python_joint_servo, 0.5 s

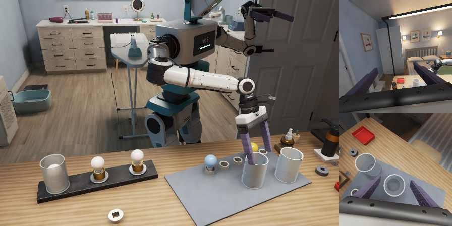R joints 94 55 -101 92 -108 66 53, 603 -341 146, 42 -8 -90, -18 -98 0, 106. L joints 43 55 14 143 -104 74 30, 424 203 536, 84 -53 -7, -53 -85 3, 128. Torso joints 388. Base. Camera 800 -1173 735, -52 71 -48, 80 60 2
right.servo_j([1.633, 0.954, -1.758, 1.602, -1.891, 1.150, 0.922])
right.gripper.move(0.106)
left.servo_j([0.756, 0.956, 0.250, 2.489, -1.810, 1.300, 0.525])
left.gripper.move(0.128)
torso.move(0.388)
base.move(0.000, 0.000, 0.000)

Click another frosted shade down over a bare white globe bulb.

right.servo_j([1.536, 0.925, -1.827, 1.562, -1.968, 1.011, 0.972])
left.servo_j([0.758, 0.957, 0.250, 2.488, -1.809, 1.300, 0.526])
